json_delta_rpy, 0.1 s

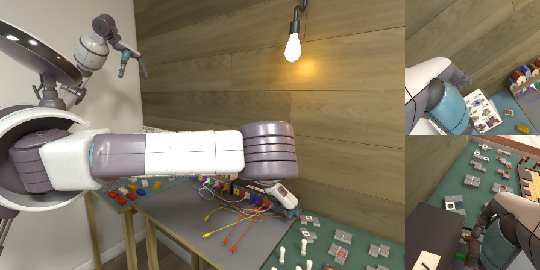R 794 -480 29, 29 13 -95, -7 -99 -16, 0, tips 25 45 133, 27 70 135, 9 56 78. L 543 251 647, 0 0 -100, -100 0 0, 119, tips 21 14 152, 30 -130 154, 6 -130 154. Base. Camera -18 -770 570, 71 67 -22, 69 -73 -2

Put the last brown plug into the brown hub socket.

{"right": {"position": {"x": 0.9, "y": 0.0, "z": -0.2}}}
